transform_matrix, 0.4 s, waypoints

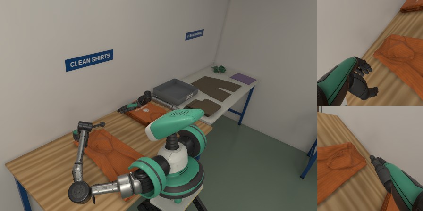R 555 -181 1027, 1 1 -100, 94 34 1, 30, tips 56 104 74, 27 143 97, 4 154 102, -17 145 97, -40 123 85. L 555 215 1019, -1 0 -100, -94 34 1, 47, tips 15 -16 124, 21 -78 125, 4 -78 126, -13 -78 121, -27 -80 109. Base. Camera -381 822 1964, 49 -70 -51, -77 -63 11
right matrix: -0.344 0.939 0.005 0.555 0.939 0.344 0.010 -0.181 0.008 0.008 -1.000 1.027; gripper: 0.030; thumb: 0.056 0.104 0.074; index: 0.027 0.143 0.097; middle: 0.004 0.154 0.102; ring: -0.017 0.145 0.097; little: -0.040 0.123 0.085
left matrix: -0.338 -0.941 -0.007 0.555 -0.941 0.338 0.003 0.215 0.000 0.007 -1.000 1.019; gripper: 0.047; thumb: 0.015 -0.016 0.124; index: 0.021 -0.078 0.125; middle: 0.004 -0.078 0.126; ring: -0.013 -0.078 0.121; little: -0.027 -0.080 0.109
base: 0.000 0.000 0.000

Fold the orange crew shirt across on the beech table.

right matrix: -0.345 0.939 0.005 0.556 0.939 0.345 0.010 -0.181 0.008 0.009 -1.000 1.027; gripper: 0.080; thumb: 0.048 0.012 0.122; index: 0.021 0.111 0.122; middle: 0.004 0.115 0.123; ring: -0.014 0.122 0.115; little: -0.033 0.113 0.096
left matrix: -0.340 -0.940 -0.008 0.554 -0.940 0.340 0.002 0.215 0.001 0.008 -1.000 1.020; thumb: 0.015 -0.015 0.124; ring: -0.013 -0.078 0.122
